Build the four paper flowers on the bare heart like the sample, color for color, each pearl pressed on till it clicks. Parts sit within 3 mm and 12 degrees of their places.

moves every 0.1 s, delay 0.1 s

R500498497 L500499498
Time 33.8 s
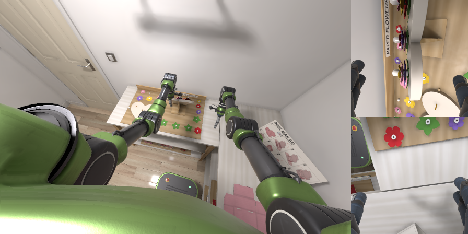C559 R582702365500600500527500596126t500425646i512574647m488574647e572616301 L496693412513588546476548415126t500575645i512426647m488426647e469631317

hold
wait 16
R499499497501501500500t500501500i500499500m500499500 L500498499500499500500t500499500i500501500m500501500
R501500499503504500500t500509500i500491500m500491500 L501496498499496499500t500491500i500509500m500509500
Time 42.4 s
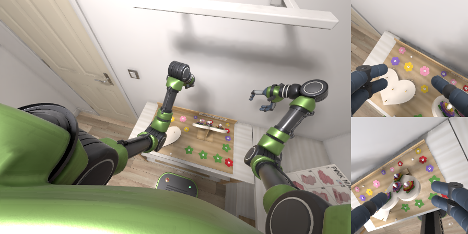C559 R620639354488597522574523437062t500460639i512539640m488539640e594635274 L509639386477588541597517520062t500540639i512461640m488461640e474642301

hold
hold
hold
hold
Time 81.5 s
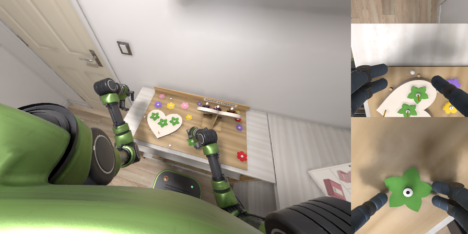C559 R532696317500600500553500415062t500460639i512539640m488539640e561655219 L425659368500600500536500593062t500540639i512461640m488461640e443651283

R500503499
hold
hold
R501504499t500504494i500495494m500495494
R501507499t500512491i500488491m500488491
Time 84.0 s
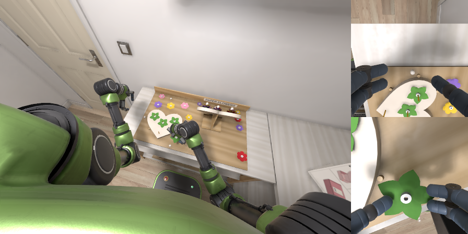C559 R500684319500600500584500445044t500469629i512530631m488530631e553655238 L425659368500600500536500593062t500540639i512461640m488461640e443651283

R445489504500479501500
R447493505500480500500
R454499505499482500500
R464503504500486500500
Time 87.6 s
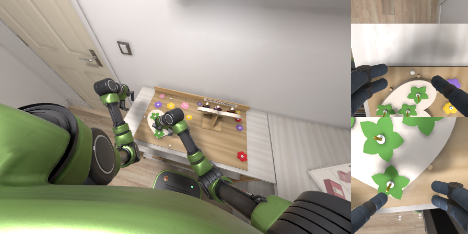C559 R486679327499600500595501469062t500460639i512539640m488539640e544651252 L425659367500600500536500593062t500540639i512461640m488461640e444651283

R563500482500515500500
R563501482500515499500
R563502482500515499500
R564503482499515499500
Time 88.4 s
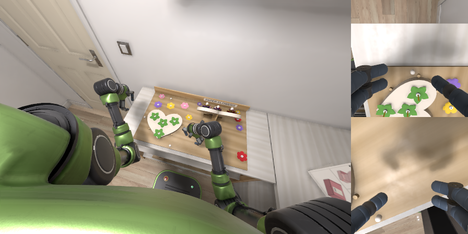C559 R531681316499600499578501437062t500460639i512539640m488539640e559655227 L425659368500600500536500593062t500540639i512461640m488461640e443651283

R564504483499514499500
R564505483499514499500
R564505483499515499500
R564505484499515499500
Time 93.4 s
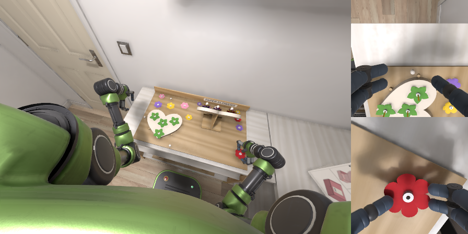C559 R602692297500600499528499404046t500470629i512533633m488533632e550655217 L425659368500600500536500593062t500540639i512461640m488461640e443651284

R442490526500488501500
R440492525500488502500
R440492524500488502500
R439493524500488501500
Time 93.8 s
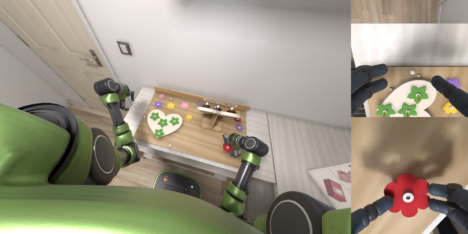C559 R584689305500600498540498409046t500470629i512533633m488533632e553654215 L425659368500600500536500593062t500540639i512461640m488461640e443651283

R439493523501489501500
R439493522501489501500
R439493522502489501500
R439493522502488501500
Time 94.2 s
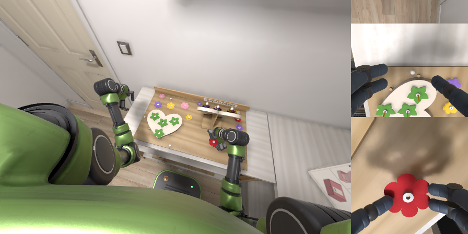C559 R559686314500600498554498416046t500470629i512533633m488533632e558655219 L425659368500600500536500593062t500540639i512461640m488461640e443651283

R438494522501488500500
R438494522501488500500
R439493523501489501500
R440493524501489501500
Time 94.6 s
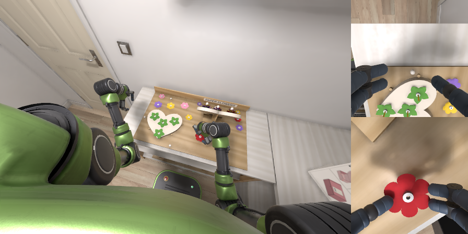C559 R538684322501600499566499425046t500470629i512533633m488533632e558655229 L425659368500600500536500593062t500540639i512461640m488461640e443651283

R440493525501489501500
R440493525501488501500
R441494525501488501500
R441494526500488501500
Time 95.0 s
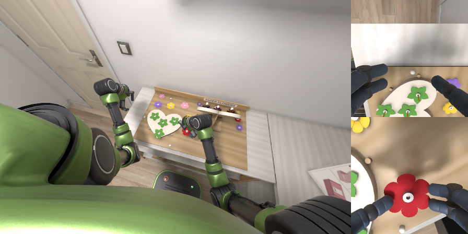C559 R519682330501600500574499433046t500470629i512533633m488533632e555654240 L425659368500600500536500593062t500540639i512461640m488461640e443651283

R441495526500488501500
R441495526500488501500
R442496526501488501500
R442496526501488501500
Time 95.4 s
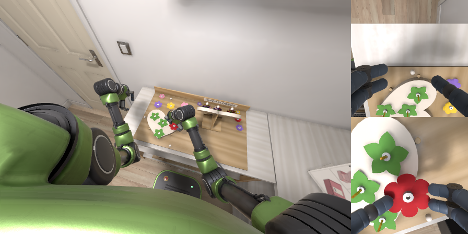C559 R498681339501600499584499445046t500470629i512533633m488533632e546650255 L425659367500600500536500593062t500540639i512461640m488461640e443651283

R441497526501488501500
R441499525501489501500
R442501524500489500500
R450503521501490500500
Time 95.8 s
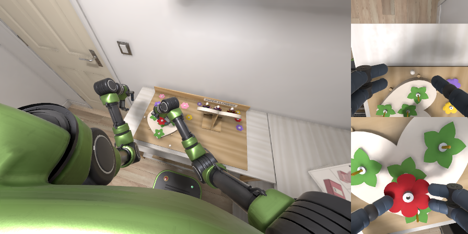C559 R477680349500600500591500458046t500470629i512533633m488533632e535642268 L425659367500600500536500593062t500540639i512461640m488461640e443651283

R460505517501492501500
R477504509
hold
hold
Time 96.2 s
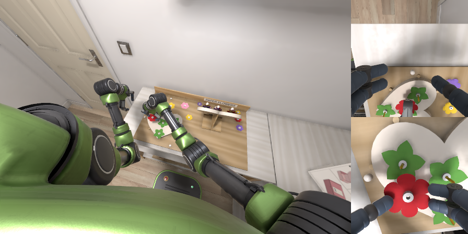C559 R461682355500600500595499467046t500470629i512533633m488533632e526633278 L425659367500600500536500593062t500540639i512461640m488461640e444651283

R501499499
R501499499500500500500
hold
R501500502
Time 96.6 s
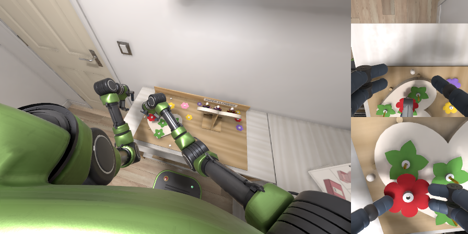C559 R461682356500600500595500468046t500470629i512533633m488533632e525633278 L425659367500600500536500593062t500540639i512461640m488461640e443651283

R506502517500500498500
R510504531500500496500
R509505528
R505506514
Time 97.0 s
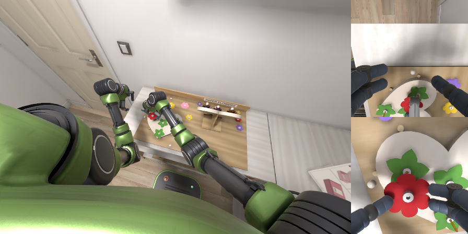C559 R463683363503600500595497468046t500470629i512533633m488533632e523626285 L425659367500600500536500593062t500540639i512461640m488461640e443651283

R502506503
R501506499
R501507498
R501510498
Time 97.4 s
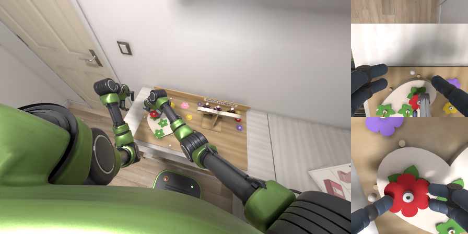C559 R463686365504600500595496468046t500470629i512533633m488533632e523626285 L425659367500600500536500593062t500540639i512461640m488461640e444651283

R501514499
R501517499
R501513499
hold
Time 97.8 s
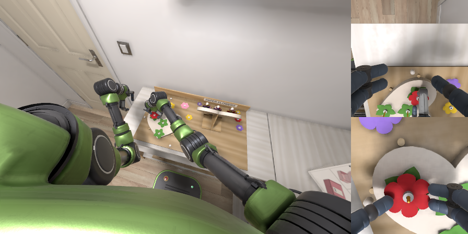C559 R463691365504600500595496468046t500470629i512533633m488533632e523625286 L425659367500600500536500593062t500540639i512461640m488461640e443651283

hold
hold
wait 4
R501498498
hold
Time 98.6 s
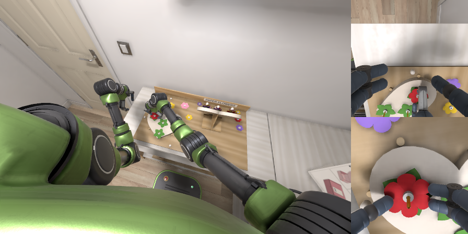C559 R463692365504600500595496468046t500470629i512533633m488533632e523625286 L425659367500600500536500593062t500540639i512461640m488461640e443651283

hold
hold
R500497499m500499500
R500495499
R500493499t500499500i500501501m500501501
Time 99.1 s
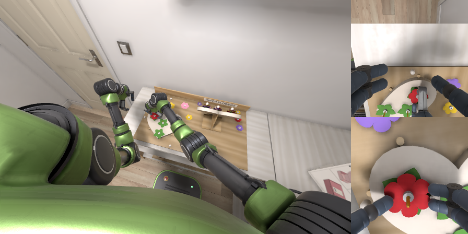C559 R463692365504600500595496468046t500470629i512533633m488533632e523625285 L425659367500600500536500593062t500540639i512461640m488461640e443651283

R501491499t500497500i500502503m500502503
R501487499t500496502i500504505m500504505
R501483499t500491509i500504507m500504507
R501480499t500493509i500503504m500504504
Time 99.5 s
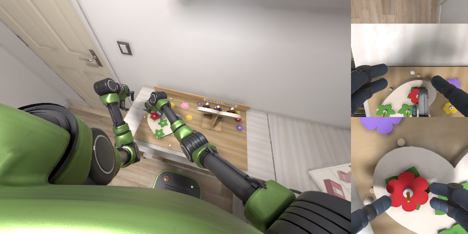C559 R463688365504600500595496468052t500467630i512536637m488536636e523626285 L425659367500600500536500593062t500540639i512461640m488461640e443651283

R503479497t500495506i500502502m500502502 L502500500
R514479489500502500500t500498503m500501501 L510505505500502500500
R529481480501504500500t500499501 L520512512500505500500
R544486471501506500500 L532520520500508500500
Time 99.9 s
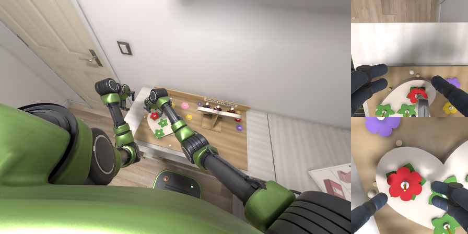C559 R466681363504600500594497467062t500460639i512538640m488539640e525627284 L427661368500600500537500593062t500540639i512461640m488461640e444651283

R552491465501506500500 L541526526500510500500
R555494462500507500500 L546529529500511500500
R556497462500507500500 L546530530500511500500
R556498462500507500500 L546531530501511500500
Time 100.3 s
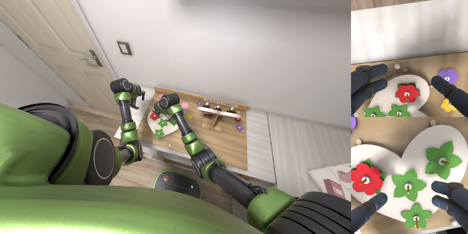C559 R486678350503600501591498458062t500460639i512539640m488539640e538644267 L442671379500600499549501587062t500540639i512461640m488461640e447650287

R557499462501507500500 L545532530501511500500
R557499462501508500500 L546531530501511500500
R558500463500508500500 L544530529501511499500
R558500464500507500500 L538529524501509499500
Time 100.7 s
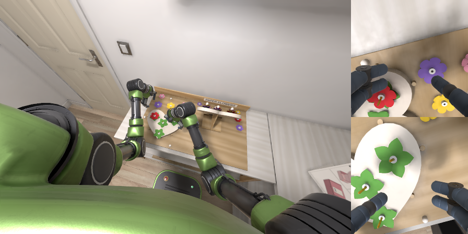C559 R506677337502600503587499450062t500460639i512539640m488539640e549652251 L458683391500600499561501580062t500540639i512461640m488461640e451648293

R559500466500507500500 L528526518501507499500
R560499468500507500500 L516517510
R560498471500508500500
R562497473500508500500
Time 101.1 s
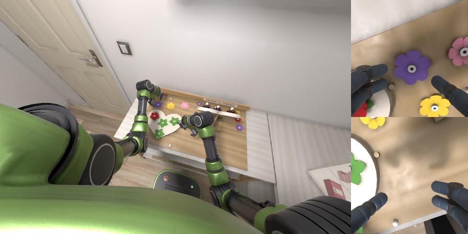C559 R524677327502600503583500444062t500460639i512539640m488539640e555654240 L465690395500600499565500576062t500540639i512461640m488461640e453647297

R562496476500507500500 L500499499
R564496478499507500500
R564496481499507500500
R565497483499508500500
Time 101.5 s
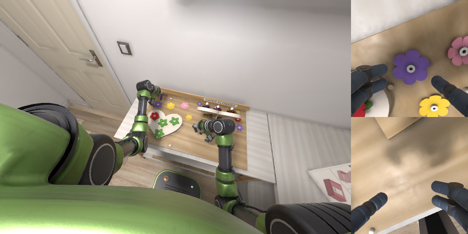C559 R546676319501600502577501436062t500460639i512539640m488539640e559655229 L465690396501600500565500576062t500540639i512461640m488461640e453647297

R565497484499508500500
R566497485499507500500
R566496487499507500500
R566496488499507500500
